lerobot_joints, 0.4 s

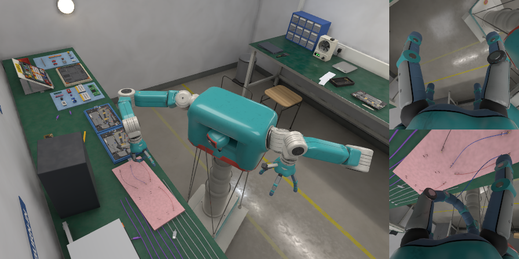R joints 54 75 -39 119 -81 87 59, 401 -280 159, 2 26 -96, -100 7 0, 0, tips 0 -4 111, 85 0 117, 0 5 111, -83 0 118. L joints 116 102 -75 130 -51 103 -33, 271 341 339, 0 0 -100, 0 -100 0, 126, tips 0 73 123, 73 0 123, 0 -73 123, -73 0 123. Torso joints 405. Base. Camera 1031 364 1181, -65 -37 -67, -55 84 7
{"right_j1.pos": 54.2, "right_j2.pos": 74.6, "right_j3.pos": -39.4, "right_j4.pos": 118.6, "right_j5.pos": -81.1, "right_j6.pos": 87.1, "right_j7.pos": 58.6, "right_grip.pos": 0, "right_thumb_x.pos": 0.0, "right_thumb_y.pos": -4.2, "right_thumb_z.pos": 111.2, "right_index_x.pos": 84.6, "right_index_y.pos": 0.0, "right_index_z.pos": 117.4, "right_middle_x.pos": 0.0, "right_middle_y.pos": 5.3, "right_middle_z.pos": 111.3, "right_ring_x.pos": -83.2, "right_ring_y.pos": 0.0, "right_ring_z.pos": 118.0, "left_j1.pos": 115.5, "left_j2.pos": 101.9, "left_j3.pos": -74.7, "left_j4.pos": 129.5, "left_j5.pos": -50.7, "left_j6.pos": 103.2, "left_j7.pos": -33.5, "left_grip.pos": 100, "left_thumb_x.pos": 0.0, "left_thumb_y.pos": 72.7, "left_thumb_z.pos": 123.1, "left_index_x.pos": 72.8, "left_index_y.pos": 0.0, "left_index_z.pos": 123.1, "left_middle_x.pos": 0.0, "left_middle_y.pos": -72.8, "left_middle_z.pos": 123.1, "left_ring_x.pos": -72.8, "left_ring_y.pos": 0.0, "left_ring_z.pos": 123.1, "t1.pos": 405.4, "forward.pos": 0.0, "left.pos": 0.0, "turn_left.pos": 0.0}

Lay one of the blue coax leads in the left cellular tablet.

{"right_j1.pos": 32.5, "right_j2.pos": 101.7, "right_j3.pos": -29.8, "right_j4.pos": 120.3, "right_j5.pos": -67.6, "right_j6.pos": 74.2, "right_j7.pos": 37.6, "right_grip.pos": 0, "right_thumb_x.pos": 0.0, "right_thumb_y.pos": -1.8, "right_thumb_z.pos": 109.1, "right_index_x.pos": 84.5, "right_index_y.pos": 0.0, "right_index_z.pos": 117.4, "right_middle_x.pos": 0.0, "right_middle_y.pos": 0.8, "right_middle_z.pos": 108.2, "right_ring_x.pos": -84.2, "right_ring_y.pos": 0.0, "right_ring_z.pos": 117.0, "left_j1.pos": 115.5, "left_j2.pos": 102.0, "left_j3.pos": -74.7, "left_j4.pos": 129.5, "left_j5.pos": -50.8, "left_j6.pos": 103.2, "left_j7.pos": -33.6, "left_grip.pos": 100, "left_thumb_x.pos": 0.0, "left_thumb_y.pos": 72.7, "left_thumb_z.pos": 123.1, "left_index_x.pos": 72.8, "left_index_y.pos": 0.0, "left_index_z.pos": 123.1, "left_middle_x.pos": 0.0, "left_middle_y.pos": -72.8, "left_middle_z.pos": 123.1, "left_ring_x.pos": -72.8, "left_ring_y.pos": 0.0, "left_ring_z.pos": 123.1, "t1.pos": 405.5, "forward.pos": -0.2, "left.pos": 0.0, "turn_left.pos": 0.0}
